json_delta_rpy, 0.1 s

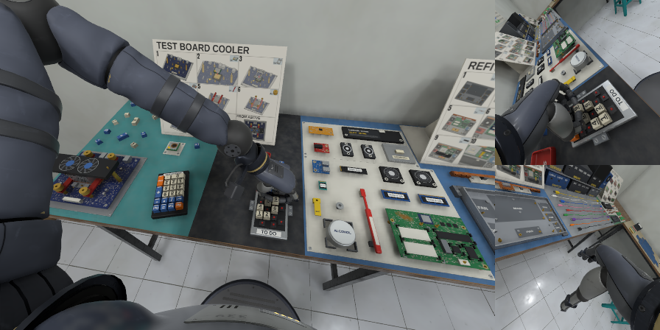R 109 -700 1007, 0 0 -100, 53 -85 0, 96, tips 15 -12 123, 21 106 124, 4 106 125, -13 107 122, -28 104 102. L 371 -25 882, 0 0 -100, 0 100 0, 5, tips 18 -32 106, 19 -60 108, 6 -44 64, -10 -42 58, -21 -41 53. Base. Camera 125 12 1336, 61 10 -78, 16 -99 0

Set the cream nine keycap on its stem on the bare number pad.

{"left": {"position": {"x": 0.1, "y": -0.2, "z": -1.3}, "grip": 0.00}}
